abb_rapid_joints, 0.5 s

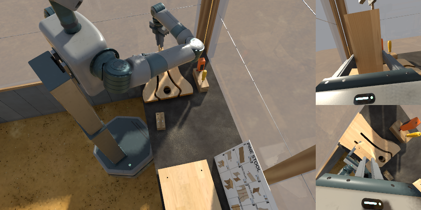R joints 71 7 -85 92 71 -94 80, 546 70 1064, 0 -1 -100, 6 -100 1, 19. L joints -5 17 -29 84 4 19 8, 562 85 896, 87 -50 1, -50 -87 0, 100. Torso joints 933. Base. Camera -110 -730 2099, 29 39 -88, 75 -66 -5
T_ROB_R: MoveAbsJ [71.0,7.1,-84.5,92.4,71.2,-94.0,80.4], vmax, fine, tool0;
T_ROB_R: g_MoveTo 19.3;
T_ROB_L: MoveAbsJ [-5.3,17.0,-29.2,84.0,4.4,19.2,7.9], vmax, fine, tool0;
T_ROB_L: g_MoveTo 99.8;
Set_torso [933.5];
Set_base [0.0,0.0,0.0];

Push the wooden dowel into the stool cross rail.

T_ROB_R: MoveAbsJ [69.0,7.0,-85.9,90.1,69.4,-91.5,78.8], vmax, fine, tool0;
T_ROB_R: g_MoveTo 19.1;
T_ROB_L: MoveAbsJ [-5.1,17.0,-29.3,83.9,4.4,18.8,7.9], vmax, fine, tool0;
T_ROB_L: g_MoveTo 89.7;
Set_torso [931.8];
Set_base [0.0,0.1,0.0];
